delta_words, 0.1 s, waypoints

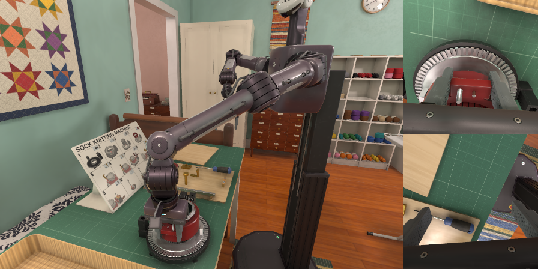R 145 343 1161, 0 100 0, 99 0 13, 110. L -92 466 473, 2 99 12, -98 0 17, 48. Base. Camera 560, 0 32 95, 100 0 0

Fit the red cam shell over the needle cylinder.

R right 0 L right 1 down 6 tipright 1 close 10 B500500500
